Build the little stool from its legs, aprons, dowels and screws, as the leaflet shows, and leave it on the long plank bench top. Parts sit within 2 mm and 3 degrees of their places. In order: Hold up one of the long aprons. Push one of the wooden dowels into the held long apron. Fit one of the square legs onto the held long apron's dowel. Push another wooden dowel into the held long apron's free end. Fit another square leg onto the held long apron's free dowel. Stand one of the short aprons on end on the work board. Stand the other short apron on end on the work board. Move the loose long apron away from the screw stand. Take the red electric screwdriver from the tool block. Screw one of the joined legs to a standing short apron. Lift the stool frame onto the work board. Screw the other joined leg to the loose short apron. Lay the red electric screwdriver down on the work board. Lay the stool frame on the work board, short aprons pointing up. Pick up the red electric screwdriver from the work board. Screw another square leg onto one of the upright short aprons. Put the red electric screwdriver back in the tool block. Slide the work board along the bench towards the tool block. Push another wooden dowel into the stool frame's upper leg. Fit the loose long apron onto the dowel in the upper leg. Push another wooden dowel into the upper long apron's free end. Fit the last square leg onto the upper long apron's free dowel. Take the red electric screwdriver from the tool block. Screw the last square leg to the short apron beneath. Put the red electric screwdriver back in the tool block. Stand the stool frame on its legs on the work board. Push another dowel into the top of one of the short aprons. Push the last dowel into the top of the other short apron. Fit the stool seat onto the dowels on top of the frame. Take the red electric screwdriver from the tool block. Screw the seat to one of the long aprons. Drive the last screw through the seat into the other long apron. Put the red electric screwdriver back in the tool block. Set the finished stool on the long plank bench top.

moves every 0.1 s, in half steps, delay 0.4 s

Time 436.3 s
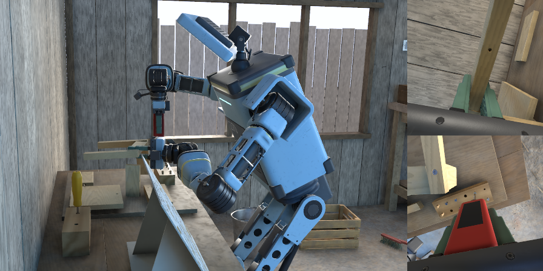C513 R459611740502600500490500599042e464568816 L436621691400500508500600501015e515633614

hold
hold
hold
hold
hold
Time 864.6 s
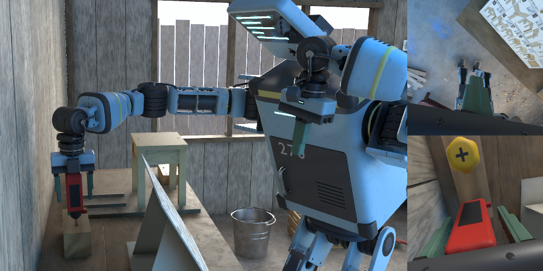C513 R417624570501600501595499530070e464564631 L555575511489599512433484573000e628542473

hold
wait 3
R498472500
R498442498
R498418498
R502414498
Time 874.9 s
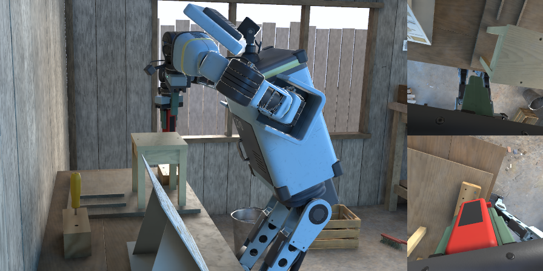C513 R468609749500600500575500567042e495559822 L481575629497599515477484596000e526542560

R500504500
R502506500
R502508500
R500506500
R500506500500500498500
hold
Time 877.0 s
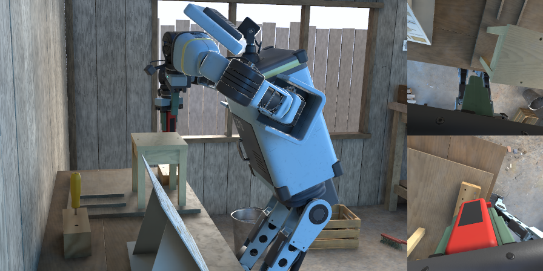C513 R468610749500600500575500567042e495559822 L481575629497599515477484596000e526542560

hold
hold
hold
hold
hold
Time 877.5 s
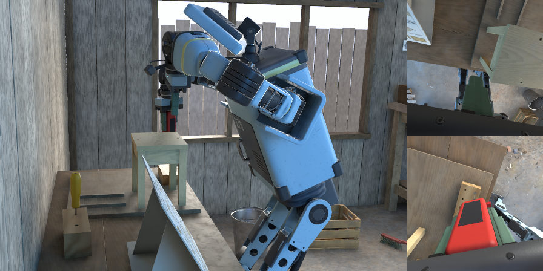C513 R468610749500600500575500567042e495559822 L481575629497599515477484596000e526542560

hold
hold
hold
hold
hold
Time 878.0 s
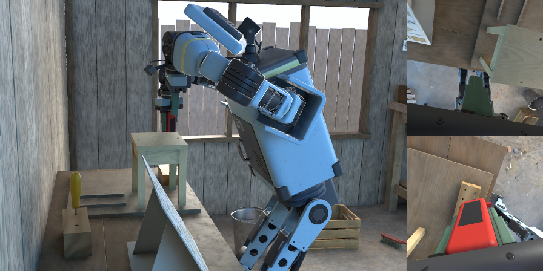C513 R468610749500600500575500567042e495559822 L481575629497599515477484596000e526542560

R500498502
R500492502
R500482500
R500472498
R500462498
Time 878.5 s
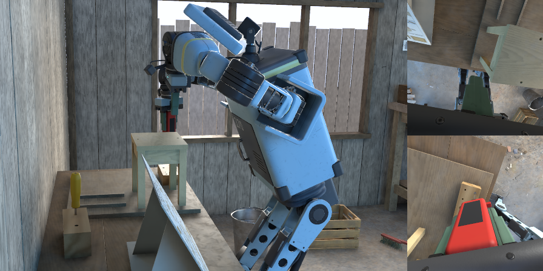C513 R468610749501600500575499567042e495559822 L481575629497599515477484596000e526542560

R500454498
R497448492e492476489
R493440481e483466482 L499504504502500500500
R486428457e461454461 L489520522510500503500
R481420436e446446443 L479540541519500504500
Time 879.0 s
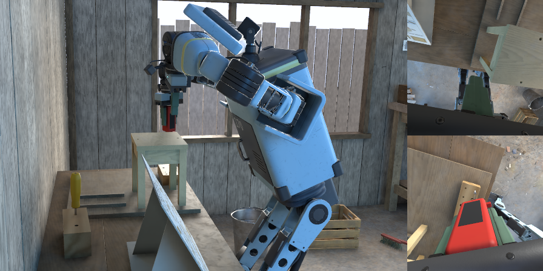C513 R468604749501600500575499567042e494558821 L481575629497599515477484596000e526542560

R478410422 L473546554525500507500
R477408418 L472552560527502506500
R479406418 L472552564529502508500
R479408418e467434416 L472554564529500508500
R479412416 L473554556525500507500
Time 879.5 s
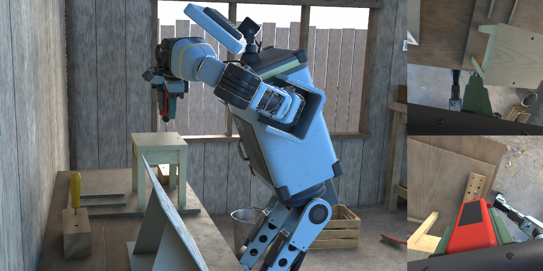C513 R466585739501600500575499567042e487548813 L478580635495597524477475594000e525544560

R476418412 L478552547521500505500
R473432403 L486548530515500504500
R472450393 L494546513e498524498
R471472385e485470385 L498536502e502510498
R470490381e488480382 L500524500500500500500
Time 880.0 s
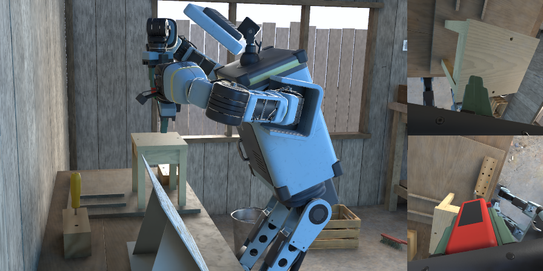C513 R459559714501600500575499567042e474528786 L470595652489587548480451585000e518558562

R470500381e492492382 L502516500498500500500
R469508387e497504383 L502518498498500498500
R471510405e503508399 L502520498
R478506424e507508418
R487502459e508500457
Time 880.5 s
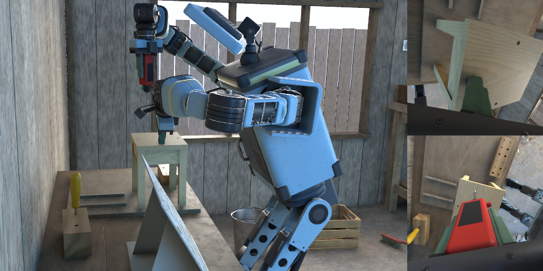C513 R452551683501600500575499567042e470521754 L469603654488586550481448583000e518561562

R494502487e502500488
hold
hold
hold
hold
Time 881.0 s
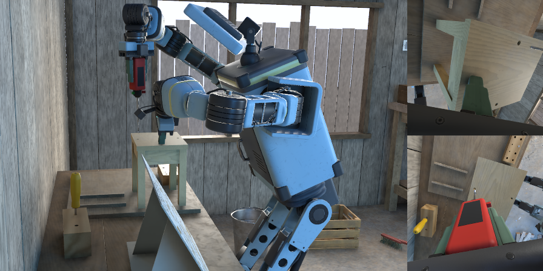C513 R448553667501600500575499567042e471523736 L469603654488585551481448583000e518561561

R500512500
R500526498
R500526500
R498516500
R498512500
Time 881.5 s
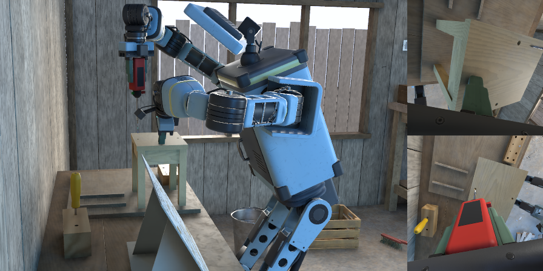C513 R447553667501600500575500567042e471523736 L469603654488585551481448583000e518561561

R498516500
R500520500
R500518498
R500510498
hold
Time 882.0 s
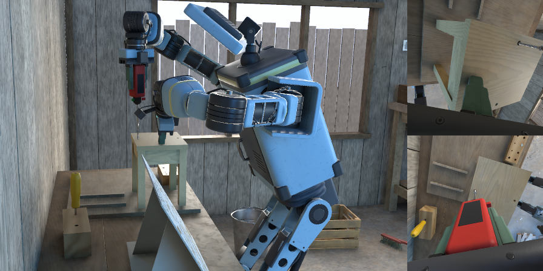C513 R447559667501600500575500567042e469525738 L469603654488585551481448583000e518561561

hold
R498498500
R498500500
R498504500
R500510498
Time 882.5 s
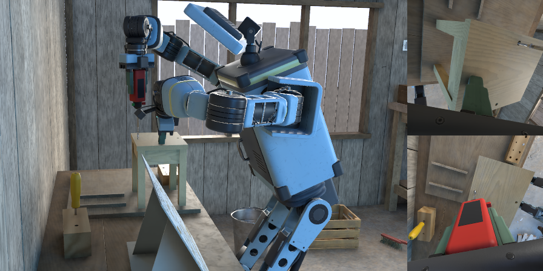C513 R448563667501600500575500567042e468527739 L469603654488585551481448583000e518561561

R500514498
R500520498
R498524498
R498528498
R498530498
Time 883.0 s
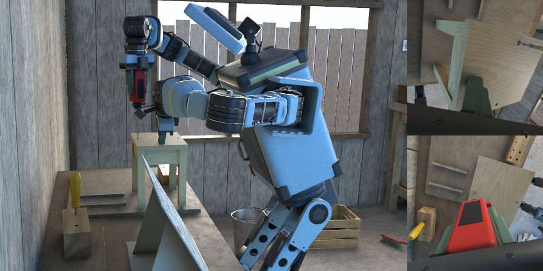C513 R448563668500600500575500567042e468527739 L469603654488585551481448583000e518561561

R498532498502500498500
hold
R496532499
R496532499
hold
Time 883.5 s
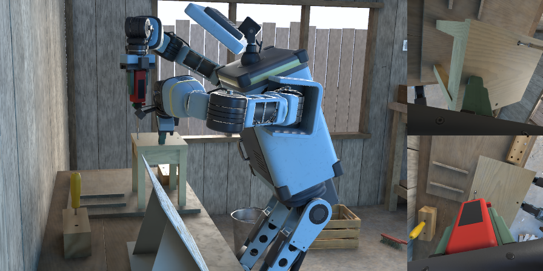C513 R448563668499600499574501567042e468527740 L469603654487585551481448583000e518561561

hold
R498532498
hold
hold
R496532499
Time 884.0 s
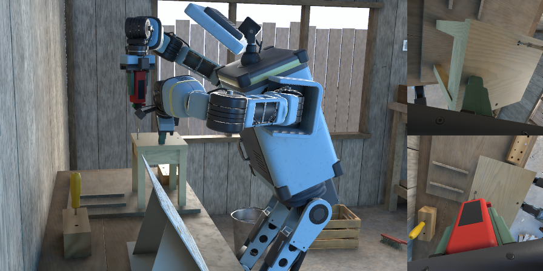C513 R448564668499600499574501567042e468528740 L469603654487585551481448583000e518561561

hold
R496532499
hold
R498532498
hold
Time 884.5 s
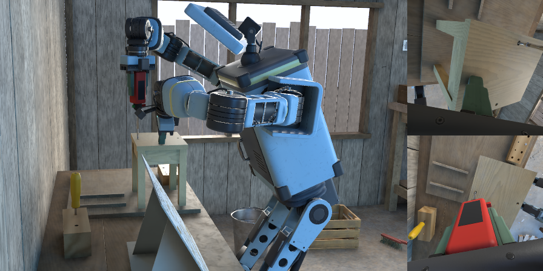C513 R448564668499600499574501567042e467528740 L469603654487585551481448583000e518561561

R496532499
R496532499
hold
R498532498
hold
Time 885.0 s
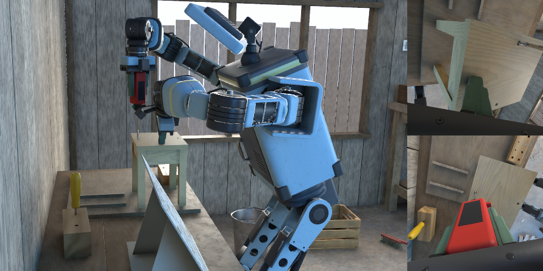C513 R448565668499600499574501567042e467528740 L469603654487585551481448583000e518561561

R496532499
R496532499
R496534499
hold
hold
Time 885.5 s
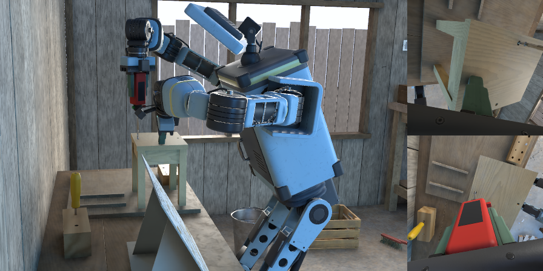C513 R448565668499600499574501567042e467528740 L469603654487585550481448583000e518561561

hold
hold
R498532498
R498532498
R496532499
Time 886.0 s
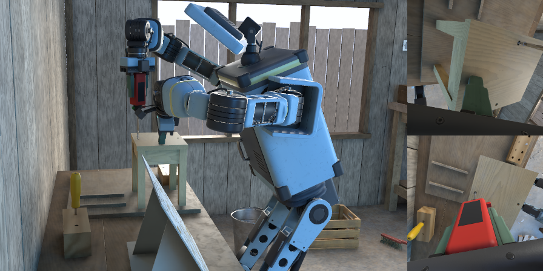C513 R448566668499600499574501567042e467528740 L469603654487585550481448583000e518561561

R496532499
R496534499
hold
hold
hold
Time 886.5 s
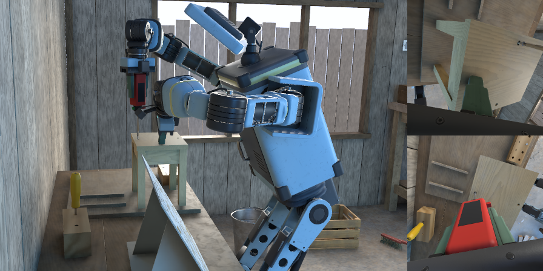C513 R448566668499600499574501568042e467529740 L469603654487585550481448583000e518561561

hold
R498532498
R498534498
hold
hold
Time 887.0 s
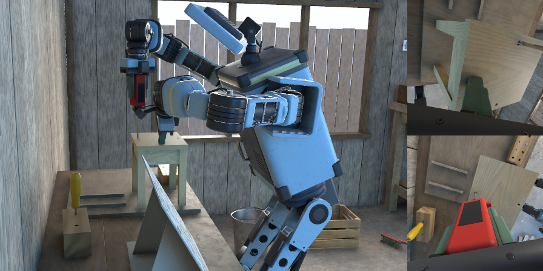C513 R448567668499600499574501568042e467529740 L469603654487585550481448583000e518561561

R496532499
R496532499
R496534499
hold
hold
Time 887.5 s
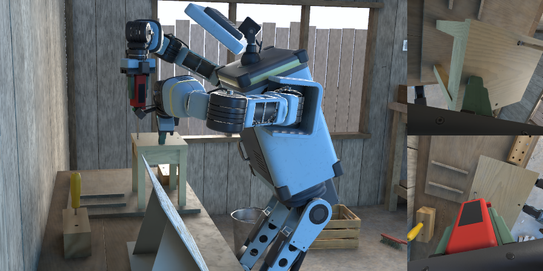C513 R448567667499600499574501568042e467529741 L469603654487585550481448583000e518561561

hold
R496532499
R496534499
hold
hold
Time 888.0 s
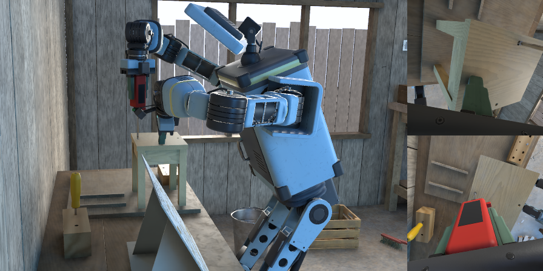C513 R448567668499600499573501568042e467529741 L469603654487585550481448583000e518561561

hold
R496534499
hold
hold
hold
